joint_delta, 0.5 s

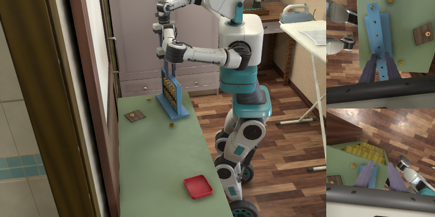R joints 117 40 -104 98 -69 91 -61, 460 -187 248, 0 0 -100, -89 -45 0, 41. L joints 105 24 -94 105 -76 89 17, 402 57 199, 0 0 -100, 89 46 0, 25. Torso joints 362. Base. Camera 141 1799 1081, 15 -84 -53, -99 -14 -5

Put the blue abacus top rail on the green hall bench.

L515499514491519518496475 B500500500
